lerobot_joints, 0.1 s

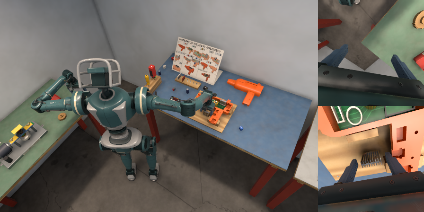R joints 58 122 -92 99 -77 58 3, 147 -637 56, 0 0 -100, -50 -87 0, 70. L joints 132 97 -124 130 -89 98 -146, 299 386 154, 1 0 -100, 1 100 0, 110. Torso joints 425. Base. Camera -830 -514 1471, 59 14 -80, 7 -99 -12
{"right_j1.pos": 58.3, "right_j2.pos": 121.8, "right_j3.pos": -92.5, "right_j4.pos": 99.4, "right_j5.pos": -77.0, "right_j6.pos": 58.5, "right_j7.pos": 3.4, "right_grip.pos": 64, "left_j1.pos": 131.8, "left_j2.pos": 97.0, "left_j3.pos": -124.5, "left_j4.pos": 130.0, "left_j5.pos": -89.2, "left_j6.pos": 98.0, "left_j7.pos": -146.0, "left_grip.pos": 100, "t1.pos": 425.2, "forward.pos": 0.0, "left.pos": 0.0, "turn_left.pos": 0.0}

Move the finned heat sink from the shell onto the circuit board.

{"right_j1.pos": 58.2, "right_j2.pos": 121.8, "right_j3.pos": -92.5, "right_j4.pos": 99.3, "right_j5.pos": -77.0, "right_j6.pos": 58.4, "right_j7.pos": 3.4, "right_grip.pos": 27, "left_j1.pos": 131.8, "left_j2.pos": 96.9, "left_j3.pos": -124.5, "left_j4.pos": 130.0, "left_j5.pos": -89.2, "left_j6.pos": 98.0, "left_j7.pos": -145.9, "left_grip.pos": 100, "t1.pos": 425.2, "forward.pos": 0.0, "left.pos": 0.0, "turn_left.pos": 0.0}
